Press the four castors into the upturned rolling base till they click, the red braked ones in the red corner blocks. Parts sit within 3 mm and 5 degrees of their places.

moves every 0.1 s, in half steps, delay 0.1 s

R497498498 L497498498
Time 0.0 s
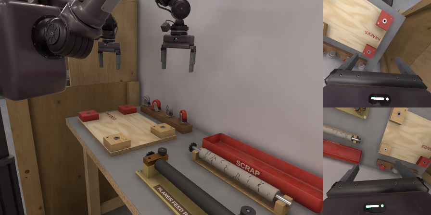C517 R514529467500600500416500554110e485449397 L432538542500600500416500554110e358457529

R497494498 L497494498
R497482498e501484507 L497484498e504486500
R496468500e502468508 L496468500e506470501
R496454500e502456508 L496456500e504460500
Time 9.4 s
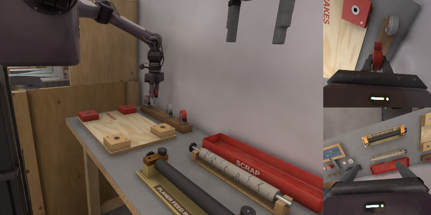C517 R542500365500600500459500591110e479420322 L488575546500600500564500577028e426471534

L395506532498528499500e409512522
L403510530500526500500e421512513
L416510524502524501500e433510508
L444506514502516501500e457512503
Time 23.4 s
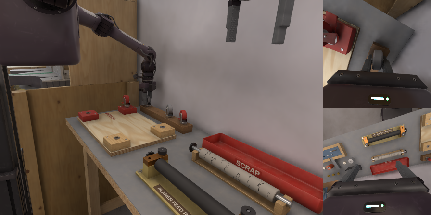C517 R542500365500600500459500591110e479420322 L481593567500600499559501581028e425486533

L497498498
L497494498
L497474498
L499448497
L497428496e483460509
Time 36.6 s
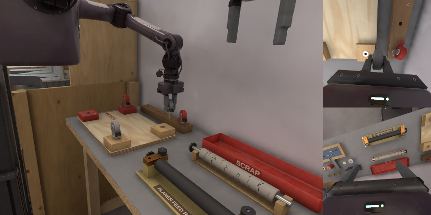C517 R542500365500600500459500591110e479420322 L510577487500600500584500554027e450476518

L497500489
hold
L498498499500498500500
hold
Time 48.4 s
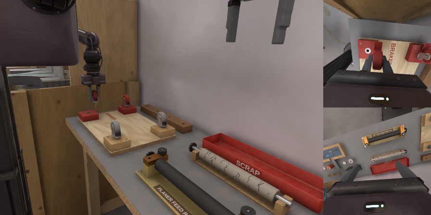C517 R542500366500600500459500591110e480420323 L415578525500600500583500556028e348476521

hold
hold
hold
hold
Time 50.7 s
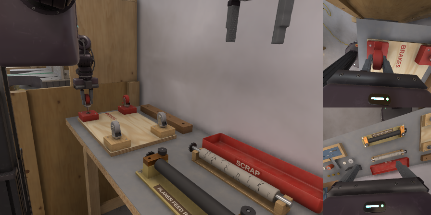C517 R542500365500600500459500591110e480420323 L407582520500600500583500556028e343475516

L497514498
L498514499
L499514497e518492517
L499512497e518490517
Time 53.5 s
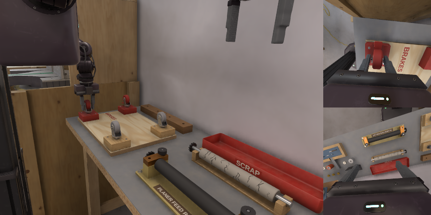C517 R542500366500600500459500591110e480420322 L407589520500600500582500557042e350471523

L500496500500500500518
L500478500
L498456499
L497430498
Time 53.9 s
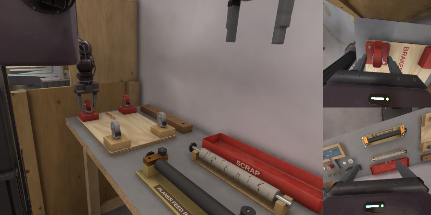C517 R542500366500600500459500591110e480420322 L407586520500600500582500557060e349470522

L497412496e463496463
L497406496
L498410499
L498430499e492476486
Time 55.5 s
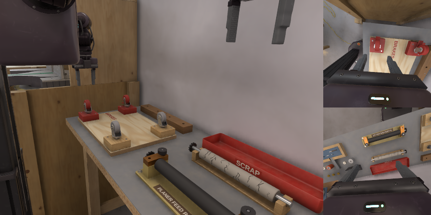C517 R542500365500600500459500591110e480420322 L407557520500600500582500557060e339464511

hold
hold
hold
hold
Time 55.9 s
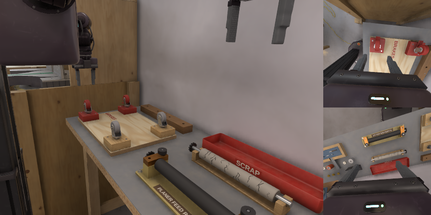C517 R542500365500600500459500591110e480420322 L407557520500600500582500557060e339464511

done
